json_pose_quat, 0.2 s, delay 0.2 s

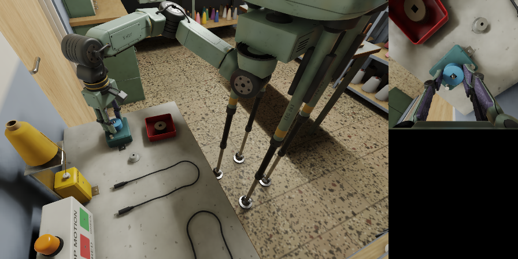R 669 -200 70, 0 0 -100, 87 49 0, 42. Base. Camera 751 318 530, -43 -51 -74, -77 64 1
{"arm": {"position": [0.669, -0.200, 0.070], "rotation": [0.001, 0.503, 0.864, 0.001], "gripper": 0.042}, "base": [0.000, 0.000, 0.000]}

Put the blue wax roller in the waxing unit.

{"arm": {"position": [0.669, -0.200, 0.069], "rotation": [0.001, 0.504, 0.864, 0.002], "gripper": 0.058}}
